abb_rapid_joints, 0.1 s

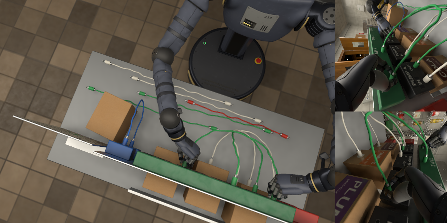R joints 62 18 -36 72 64 -63 -80, 738 -81 245, 73 4 -68, -4 100 0, 5, tips 20 33 124, 16 60 125, 6 45 62, -10 43 55, -22 42 50. L joints 82 33 -42 59 87 -76 -88, 736 240 361, 67 -2 -74, 2 100 0, 5, tips 17 -33 124, 16 -61 125, 6 -45 63, -10 -43 55, -22 -42 50. Torso joints 608. Base. Camera 733 -135 1345, -15 -7 -99, -34 94 -2
T_ROB_R: MoveAbsJ [62.3,18.1,-35.6,71.9,63.9,-63.2,-79.7], vmax, fine, tool0;
T_ROB_R: g_MoveTo 5.1;
T_ROB_R: Set_thumb [20.1,32.5,124.0];
T_ROB_R: Set_index [15.9,60.2,124.6];
T_ROB_R: Set_middle [6.3,45.1,62.3];
T_ROB_R: Set_ring [-10.1,43.4,55.4];
T_ROB_R: Set_little [-22.1,41.9,50.4];
T_ROB_L: MoveAbsJ [81.7,32.9,-41.6,58.9,86.7,-76.3,-87.5], vmax, fine, tool0;
T_ROB_L: g_MoveTo 5.1;
T_ROB_L: Set_thumb [16.7,-32.8,124.3];
T_ROB_L: Set_index [16.2,-60.8,124.6];
T_ROB_L: Set_middle [6.1,-45.0,62.6];
T_ROB_L: Set_ring [-10.4,-43.0,55.5];
T_ROB_L: Set_little [-22.3,-41.8,50.4];
Set_torso [608.3];
Set_base [0.0,0.0,0.0];

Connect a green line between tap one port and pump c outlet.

T_ROB_R: MoveAbsJ [62.1,18.2,-35.6,72.2,63.9,-63.2,-79.7], vmax, fine, tool0;
T_ROB_R: g_MoveTo 8.0;
T_ROB_R: Set_thumb [20.1,30.1,123.9];
T_ROB_R: Set_index [15.5,62.8,124.5];
T_ROB_R: Set_middle [6.3,44.4,63.3];
T_ROB_R: Set_ring [-10.3,43.7,55.1];
T_ROB_R: Set_little [-21.7,41.9,50.5];
T_ROB_L: MoveAbsJ [81.6,32.9,-41.7,58.9,86.7,-76.3,-87.5], vmax, fine, tool0;
T_ROB_L: g_MoveTo 7.6;
T_ROB_L: Set_thumb [17.2,-30.8,124.2];
T_ROB_L: Set_index [16.6,-63.3,124.5];
T_ROB_L: Set_middle [6.0,-45.0,62.8];
T_ROB_L: Set_ring [-10.8,-43.4,56.0];
T_ROB_L: Set_little [-22.0,-41.8,50.4];
